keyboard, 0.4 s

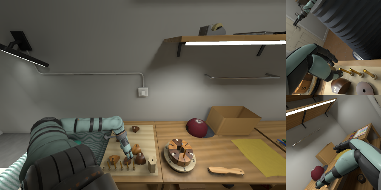R 421 463 -69, -25 2 97, 97 -6 25, 81, tips 13 -10 103, 18 89 104, 3 90 105. L -100 583 322, 3 100 -2, -67 3 74, 22, tips 13 -22 104, 18 -56 105, 3 -57 105. Base. Head 46 28. Camera 1539, -1 48 88, 100 1 0

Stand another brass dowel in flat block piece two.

L> a104 f24 s4 i1 q6
